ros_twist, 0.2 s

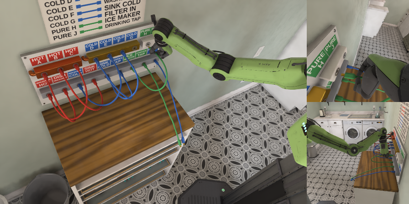R 568 -502 1145, 47 -12 -87, -81 -44 -38, 0, tips 17 37 106, 19 53 108, 7 45 63, -10 43 55. Base. Camera 613 347 1904, -6 -60 -80, -99 -7 13

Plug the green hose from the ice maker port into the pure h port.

twist: {linear: {x: 0.006, y: -0.022, z: -0.005}, angular: {x: 0.09, y: 0.08, z: -0.09}}
gripper: {position: 0.001}
thumb: {thumb_x: 0.000, thumb_y: 0.000, thumb_z: 0.000}
index: {index_x: 0.000, index_y: 0.000, index_z: 0.000}
middle: {middle_x: 0.000, middle_y: 0.000, middle_z: 0.000}
ring: {ring_x: 0.000, ring_y: 0.000, ring_z: 0.000}
cmd_vel: {linear: {x: 0.000, y: 0.000}, angular: {z: 0.00}}
